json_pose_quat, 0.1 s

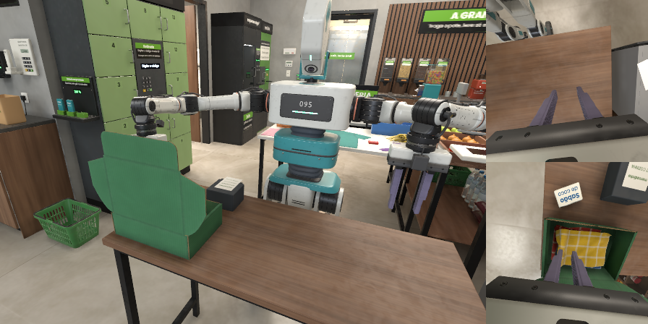R 562 -417 153, 9 11 -99, -2 99 11, 22. L 427 352 192, 0 0 -100, -2 100 0, 50. Base. Camera 1186 205 558, -85 -38 -36, -42 91 2
{"right": {"position": [0.562, -0.417, 0.153], "rotation": [0.045, -0.007, 0.997, 0.055], "gripper": 0.022}, "left": {"position": [0.427, 0.352, 0.192], "rotation": [0.002, -0.011, 1.000, -0.001], "gripper": 0.050}, "base": [0.000, 0.000, 0.000]}

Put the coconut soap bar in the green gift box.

{"right": {"position": [0.554, -0.417, 0.152], "rotation": [0.042, -0.018, 0.998, 0.052]}}
